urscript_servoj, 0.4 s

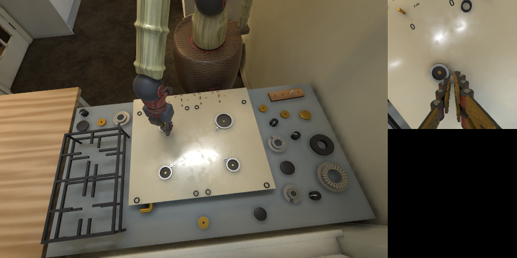R joints 33 8 40 97 1 35 -3, 450 -272 85, 0 0 -100, 51 86 0, 6. Torso joints 268. Base. Camera 781 -193 747, -42 5 -91, 18 98 -4
servoj([0.5806, 0.1383, 0.7039, 1.6878, 0.0103, 0.6062, -0.0541])
rq_move(243)
set_torso([0.268])
set_base([0.000, 0.000, 0.0000])

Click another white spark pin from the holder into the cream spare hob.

servoj([0.5796, 0.1528, 0.7127, 1.6825, 0.0083, 0.5885, -0.0520])
rq_move(254)
